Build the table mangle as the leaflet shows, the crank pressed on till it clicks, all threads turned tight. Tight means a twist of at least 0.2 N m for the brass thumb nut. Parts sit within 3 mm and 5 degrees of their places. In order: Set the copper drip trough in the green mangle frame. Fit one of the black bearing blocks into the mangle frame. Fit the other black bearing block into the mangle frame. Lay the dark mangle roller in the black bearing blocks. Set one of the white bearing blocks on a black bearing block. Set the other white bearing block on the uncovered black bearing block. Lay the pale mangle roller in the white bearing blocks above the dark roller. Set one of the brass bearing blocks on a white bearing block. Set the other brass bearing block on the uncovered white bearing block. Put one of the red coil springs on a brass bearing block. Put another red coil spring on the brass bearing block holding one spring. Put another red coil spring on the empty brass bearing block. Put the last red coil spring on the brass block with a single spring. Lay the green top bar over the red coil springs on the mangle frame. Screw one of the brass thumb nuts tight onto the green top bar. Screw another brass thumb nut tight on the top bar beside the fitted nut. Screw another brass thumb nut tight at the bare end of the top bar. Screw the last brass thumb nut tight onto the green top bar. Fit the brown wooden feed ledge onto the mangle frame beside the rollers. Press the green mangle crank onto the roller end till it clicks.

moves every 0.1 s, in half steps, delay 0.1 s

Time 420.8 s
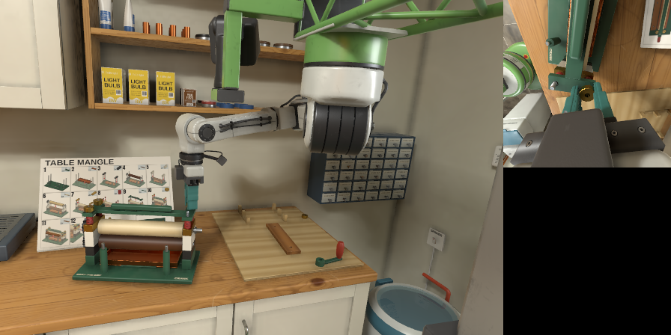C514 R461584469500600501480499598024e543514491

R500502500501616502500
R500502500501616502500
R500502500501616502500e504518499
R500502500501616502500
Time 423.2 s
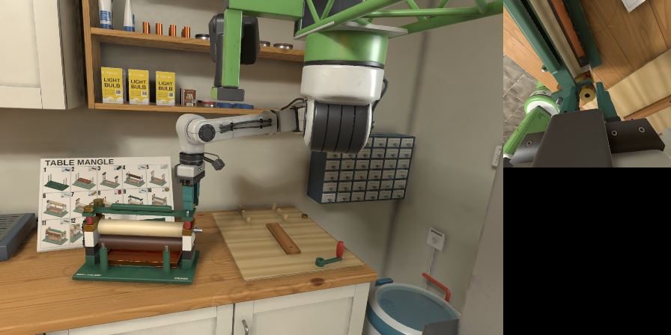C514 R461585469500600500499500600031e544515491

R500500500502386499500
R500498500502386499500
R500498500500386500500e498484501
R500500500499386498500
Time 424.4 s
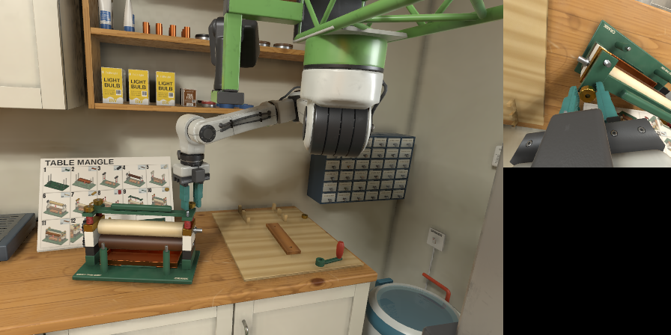C514 R461585469500600501442501419031e542506491

R500498500499386498486
R500500500499388498500e496488499
R500500500500394500500
R500500500500432500500
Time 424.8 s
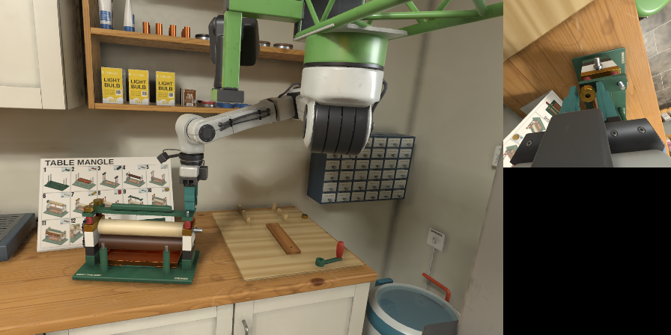C514 R461585469500600500519500402027e541504491

R500500500500474500500
hold
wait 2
R500498500500502500504
hold
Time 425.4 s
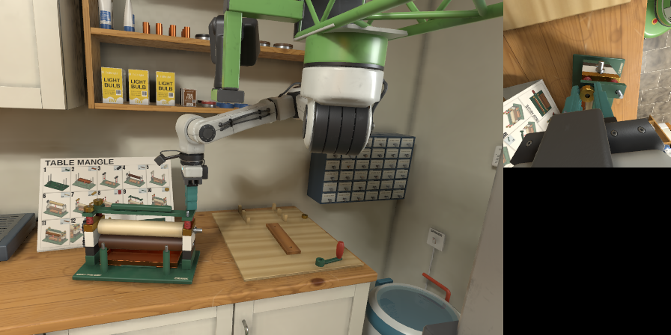C514 R461585469500600500530500405024e541504491

hold
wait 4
R501498502500546500500e500496500
R501498502500592500500
R501498502500612500500
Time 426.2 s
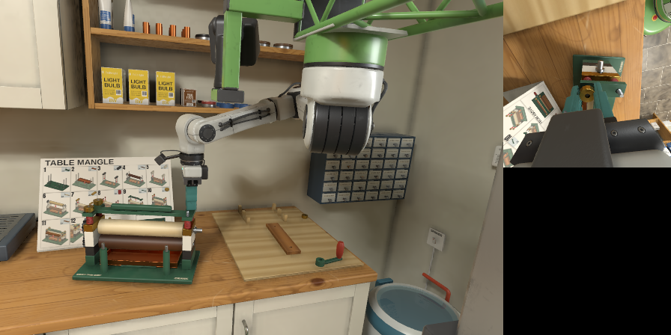C514 R461585469500600500508500400024e541504491

R500498500501614502500e504508501
R500498500501614502500
R500498500500614500500
R501498502500614500500e504510501
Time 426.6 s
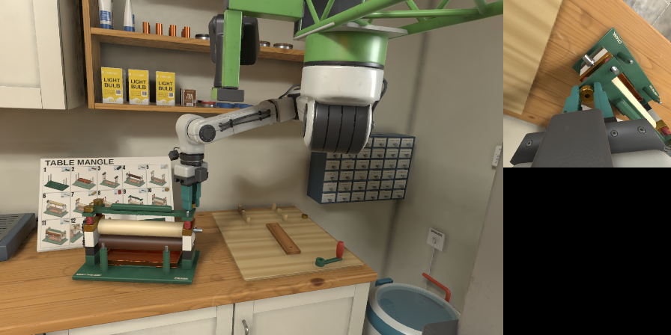C514 R461585469500600500432500427024e542507491

R501498502501614502500
R501498502500614500500
R501496502500614500500e504510501
R501496502501616502500
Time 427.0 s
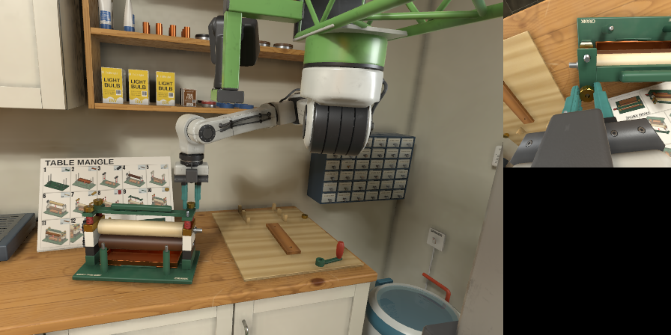C514 R461585469500600500400500501024e543510491

R501496502501616502500e502510501
R501496502500614500500
R501496502500614500500e500508500
R501496502501614502500
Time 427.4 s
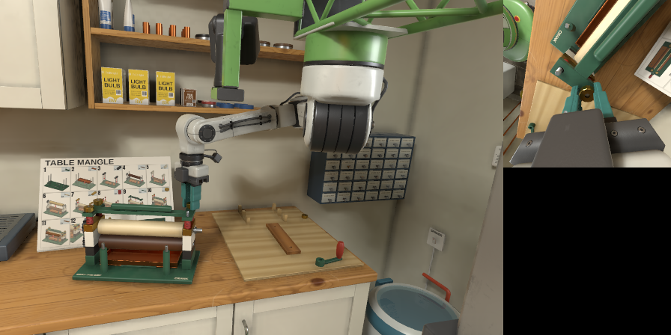C514 R461585469500600500434500575024e543512491

R501496502501614502500
R501496502500614500500e502514499
R501496502500614500500
R501496502500614500500e502510499
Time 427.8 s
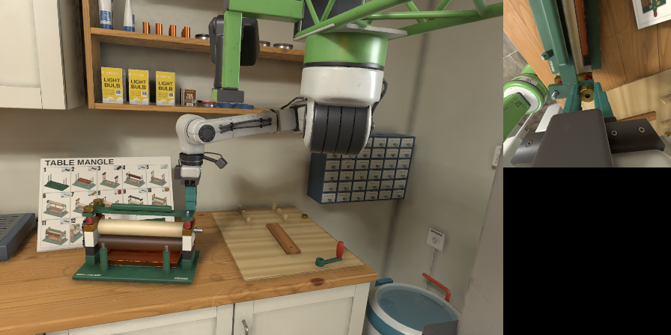C514 R461585469500600500512500599024e544516491

R501496502500614500500
R501496502501614502500
R501496502501614502500e504512499
R501496502500614500500
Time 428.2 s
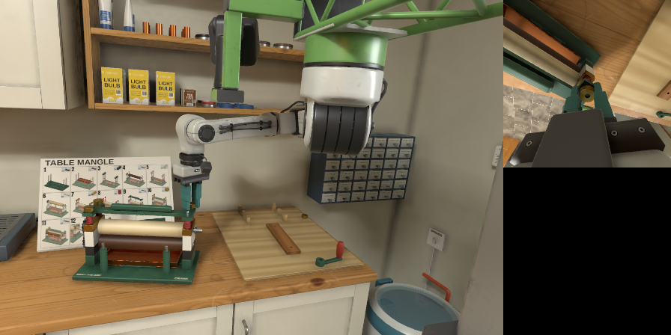C514 R461585469500600500582500558024e544519491

R500496500500614500500
R500496500501614502500e501518498
R500496500501612502510
R501496502500596500507
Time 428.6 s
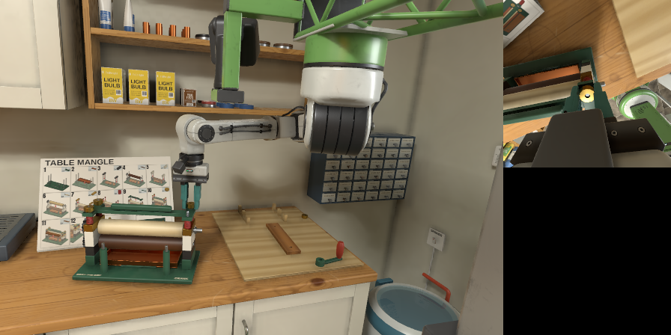C514 R461585469500600500598500479024e545523490

R501496502500570500500
R500496500501514502500e500496500
R499500498500458500500
R499500498500418500500
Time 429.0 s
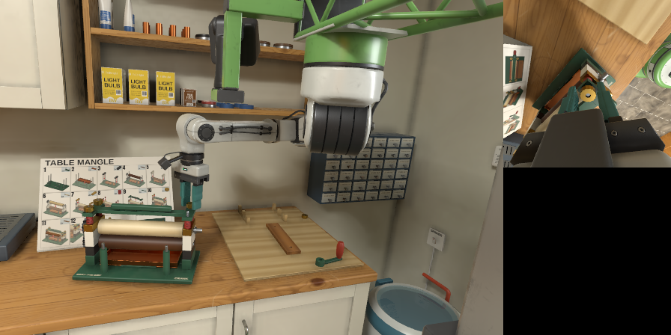C514 R461584469500600500586500450034e545524490

R499500498500396500500e499480502
R502500499500388500500
R500498500500386500500
R500500500500386500500e496480501
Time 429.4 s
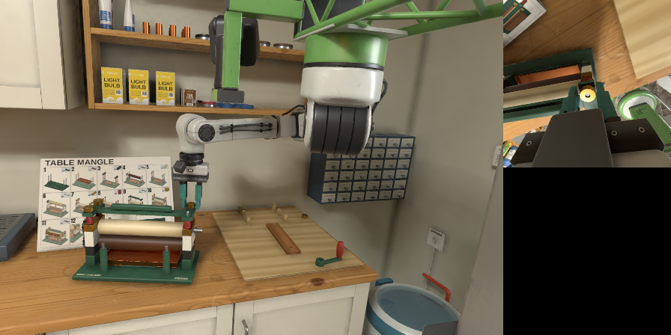C514 R461585469500600500598500522031e544520491

R500500500502386499500
R500498500502386499500
R501498498499386498500e496484501
R502500499499386498500
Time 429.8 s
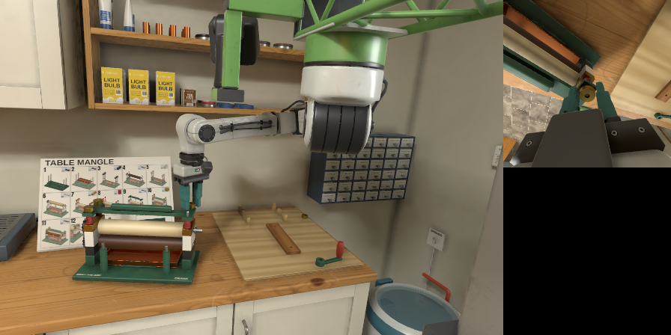C514 R461585469500600501549500587031e544516491

R500500500500386500500e498480501
R500500500500386500500
R500498500500386500500
R500500500502386499500e496482501
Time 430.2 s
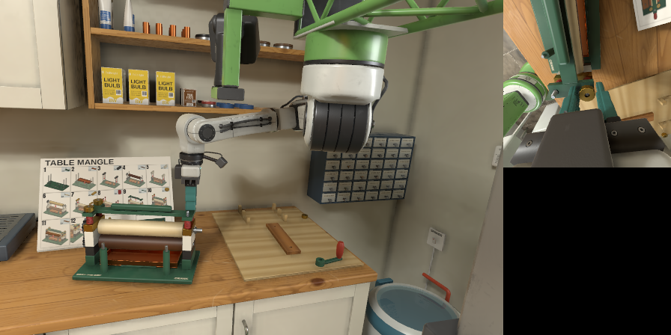C514 R461585469500600500468500595031e543513491

R500498500502386499500
R499498498499386498500
R500498500499386498500e498486501
R500500500500386500500
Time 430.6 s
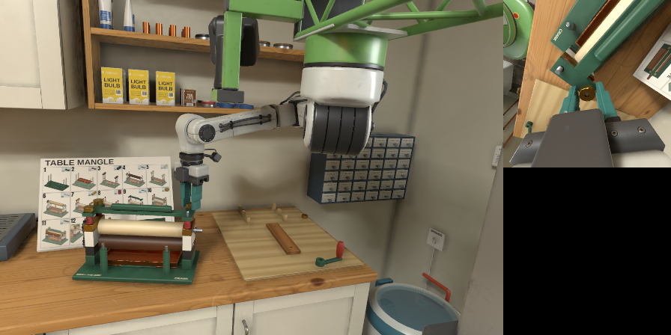C514 R461585469500600500408500540031e543510491

R500498500500386500500e500486500
R500498500500386500500
R500500500500386500500e500484500
R501500498500386500500
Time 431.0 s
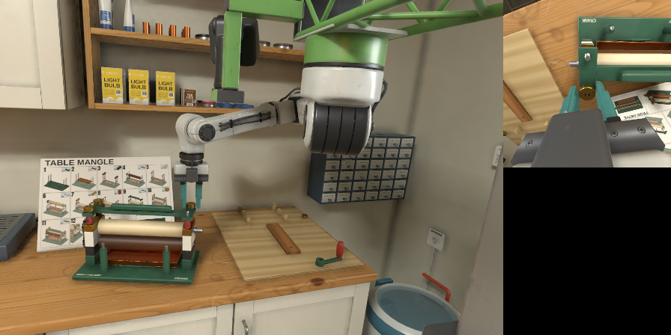C514 R461585469500600500409500458031e542507491

R499500498500386500500
R500500500500386500500e493486498
R501498502502386499486
R500498500500386500500
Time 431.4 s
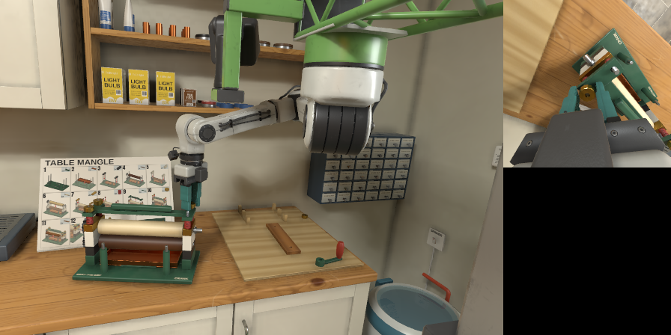C514 R461585469500600500470500405031e542504491

R500500500499394498500e496488499
R500500500500434500500
R501498502500474500500
hold
